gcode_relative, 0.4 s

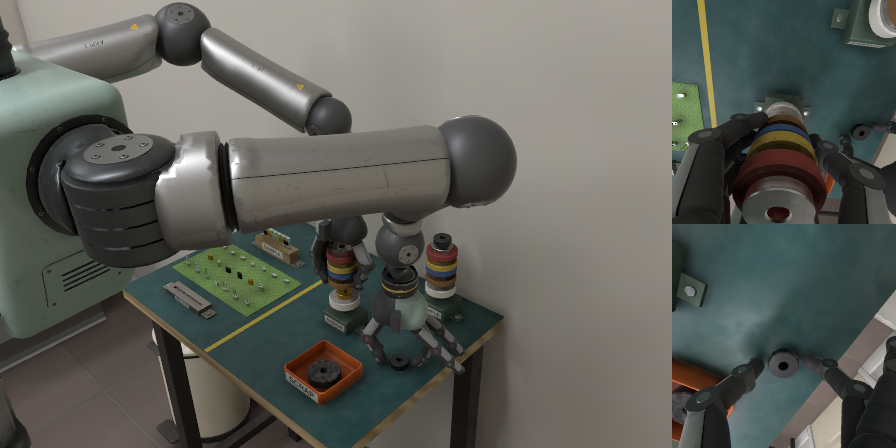R 488 -248 769, -1 0 -100, 51 -86 0, 42, tips 0 -31 145, 23 102 129, 0 29 146, -23 103 129. L 519 -95 860, -1 0 -100, 0 -100 0, 51, tips 0 33 145, 23 -26 146, 0 -36 147, -23 -27 146. Base. Camera -189 -775 1530, 62 61 -50, 68 -73 -5

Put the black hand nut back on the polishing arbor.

T1 G91 G1 X0.0 Y0.0 Z0.0 A0.0 B0.0 C0.0 S42.0
T2 G91 G1 X-0.1 Y0.4 Z-17.6 A0.0 B0.0 C0.0 S36.6
